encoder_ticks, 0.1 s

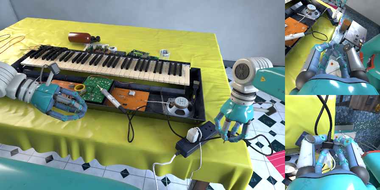R joints 118 87 -110 102 -61 89 74, 416 -399 97, -25 1 -97, -70 69 19, 21, tips 0 -26 123, 12 0 122, 0 9 121, -21 0 122. L joints 58 46 -23 137 -97 68 -15, 361 38 178, 15 -85 -50, -34 -52 79, 8, tips 0 11 123, 10 0 123, 0 -10 123, -10 0 123. Torso joints 251. Camera 36 -194 559, 74 13 -66, 18 -98 2
3386,3034,791,3213,1354,3065,2895,21,0,-26,123,12,0,122,0,9,121,-21,0,122,2710,2570,1783,3608,948,2819,1876,8,0,11,123,10,0,123,0,-10,123,-10,0,123,251

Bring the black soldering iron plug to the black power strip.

3389,3040,794,3222,1349,3055,2918,6,0,-14,118,-1,0,114,0,-3,115,-6,0,115,2710,2570,1783,3608,947,2819,1876,7,0,11,123,10,0,123,0,-11,123,-10,0,123,251
